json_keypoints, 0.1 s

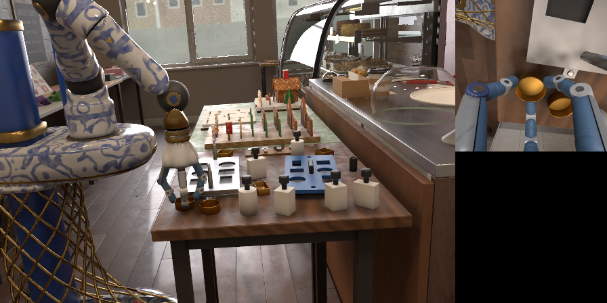R 358 -255 24, 0 0 -100, 94 -34 0, 45, tips 0 -31 146, 26 15 146, -26 15 146. Base. Camera 535 -1208 411, -6 96 -27, 100 4 -7
{"arm": {"points": [357.8, -255.2, 143.7, 327.4, -243.8, 23.7, 388.7, -265.6, 23.7], "thumb": [0.0, -31.3, 146.1], "index": [26.3, 15.1, 146.2], "middle": [-26.1, 14.6, 146.1]}, "base": [0.0, 0.0, 0.000]}

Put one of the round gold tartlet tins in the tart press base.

{"arm": {"points": [357.8, -255.1, 143.8, 334.8, -246.4, 23.8, 381.4, -262.9, 23.8], "thumb": [0.0, -21.6, 143.3], "index": [13.8, 7.5, 141.7], "middle": [-13.6, 8.1, 141.6]}, "base": [0.2, -0.1, 0.000]}
